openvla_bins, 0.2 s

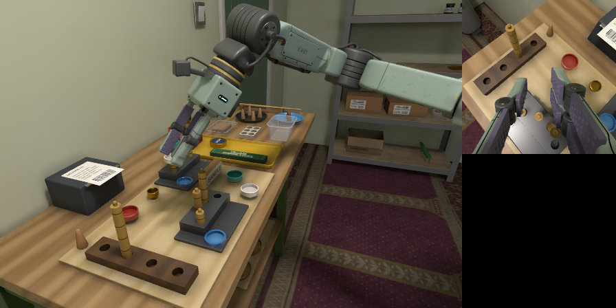R -95 -4 522, -54 84 11, -42 -38 83, 28. Camera 395, -3 -90 -43

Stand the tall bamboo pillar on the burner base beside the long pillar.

104 137 103 130 143 135 61
